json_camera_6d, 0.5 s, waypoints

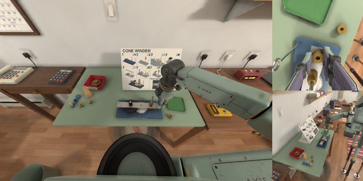R 145 78 547, 0 65 76, 21 74 -64, 22. Base. Head 1 49. Camera 542, 0 -66 -75
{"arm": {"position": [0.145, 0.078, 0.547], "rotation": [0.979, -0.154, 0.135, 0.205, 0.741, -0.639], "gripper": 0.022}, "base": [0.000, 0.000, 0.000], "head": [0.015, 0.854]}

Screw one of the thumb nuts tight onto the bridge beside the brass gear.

{"arm": {"position": [0.145, 0.079, 0.546], "rotation": [0.876, 0.363, -0.318, -0.483, 0.659, -0.577], "gripper": 0.033}, "base": [0.000, 0.000, 0.000], "head": [0.013, 0.854]}
